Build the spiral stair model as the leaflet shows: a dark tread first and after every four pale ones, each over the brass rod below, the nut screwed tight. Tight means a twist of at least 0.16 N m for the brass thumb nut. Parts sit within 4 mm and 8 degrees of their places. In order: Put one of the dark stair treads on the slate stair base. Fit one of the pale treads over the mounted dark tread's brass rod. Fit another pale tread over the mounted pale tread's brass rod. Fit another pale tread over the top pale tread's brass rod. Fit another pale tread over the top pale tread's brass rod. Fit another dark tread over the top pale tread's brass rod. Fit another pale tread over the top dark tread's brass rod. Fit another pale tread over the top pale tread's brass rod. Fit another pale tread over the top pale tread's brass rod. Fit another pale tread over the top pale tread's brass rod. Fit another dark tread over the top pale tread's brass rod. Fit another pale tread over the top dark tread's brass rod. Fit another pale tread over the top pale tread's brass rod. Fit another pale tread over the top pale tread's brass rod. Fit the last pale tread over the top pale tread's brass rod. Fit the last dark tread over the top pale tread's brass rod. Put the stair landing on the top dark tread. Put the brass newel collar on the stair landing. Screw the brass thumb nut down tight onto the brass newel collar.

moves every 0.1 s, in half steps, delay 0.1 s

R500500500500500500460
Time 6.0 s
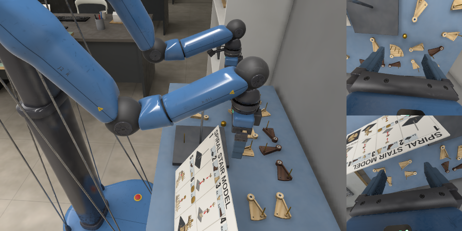C540 R543629369500600500520500598094e467593360 L558641474500600500520500598094e480597465

R495502488500506496460
R488504469499518492460
R480506440495528488500
R471506410493536485500
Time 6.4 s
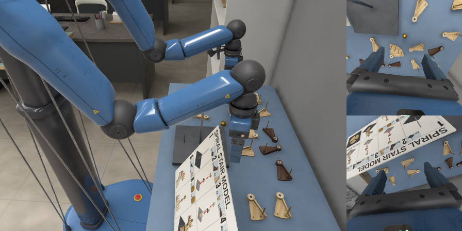C540 R541629362506600498532500595094e462596357 L558641474500600500520500598094e480597465

R464506393493538483500
R462502387493538485500
R463498385491536487500
R465496385489534487460
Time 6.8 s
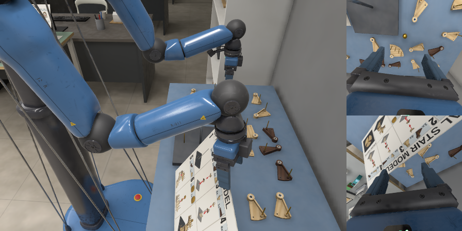C540 R533630337515598490558499582067e450601351 L558641474500600500520500598094e480597465

R470496399491528491460
R476494424492520495463
R487494455494510496500
R495498484
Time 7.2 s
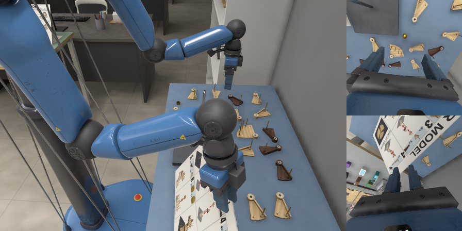C540 R527629320519597482570499572016e445602349 L558641474500600500520500598094e480597465

hold
hold
hold
hold
